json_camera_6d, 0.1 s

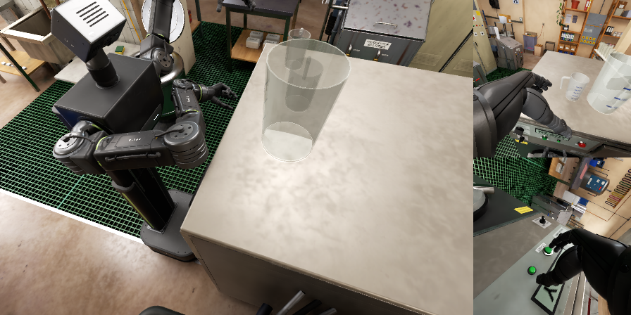R -17 -210 931, 89 41 17, 19 -70 69, 57, tips 13 5 105, 20 74 106, 5 74 105, -8 34 55, -18 33 50. L -2 -434 697, 15 98 14, -98 16 -9, 81, tips 13 10 103, 18 -89 104, 3 -89 105, -11 -90 102, -24 -88 86. Camera 1927, -1 -56 -83
{"right": {"position": [-0.017, -0.210, 0.931], "rotation": [-0.406, 0.583, 0.704, 0.189, -0.700, 0.688], "gripper": 0.057, "thumb": [0.013, 0.005, 0.105], "index": [0.020, 0.074, 0.106], "middle": [0.005, 0.074, 0.105], "ring": [-0.008, 0.034, 0.055], "little": [-0.018, 0.033, 0.050]}, "left": {"position": [-0.002, -0.434, 0.697], "rotation": [0.114, 0.120, -0.986, -0.982, 0.162, -0.094], "gripper": 0.081, "thumb": [0.013, 0.010, 0.103], "index": [0.018, -0.089, 0.104], "middle": [0.003, -0.089, 0.105], "ring": [-0.011, -0.090, 0.102], "little": [-0.024, -0.088, 0.086]}}

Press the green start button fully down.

{"right": {"position": [-0.012, -0.216, 0.936], "rotation": [-0.362, 0.597, 0.716, 0.189, -0.705, 0.684], "gripper": 0.057, "thumb": [0.013, 0.005, 0.105], "index": [0.020, 0.074, 0.106], "middle": [0.005, 0.074, 0.105], "ring": [-0.008, 0.034, 0.056], "little": [-0.018, 0.033, 0.050]}, "left": {"position": [-0.002, -0.434, 0.697], "rotation": [0.112, 0.119, -0.987, -0.982, 0.162, -0.092], "gripper": 0.081, "thumb": [0.013, 0.010, 0.103], "index": [0.018, -0.089, 0.104], "middle": [0.003, -0.089, 0.105], "ring": [-0.011, -0.090, 0.102], "little": [-0.024, -0.088, 0.086]}}
